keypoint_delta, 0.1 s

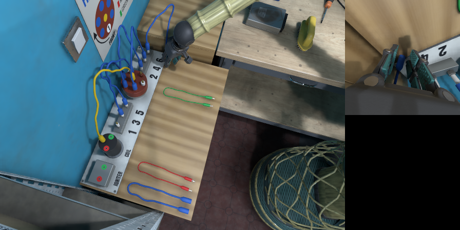R 3 923 625, -24 96 16, -87 -14 -48, 32. Camera 953, 2 93 36, 100 -2 0

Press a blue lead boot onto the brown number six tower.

R500500500
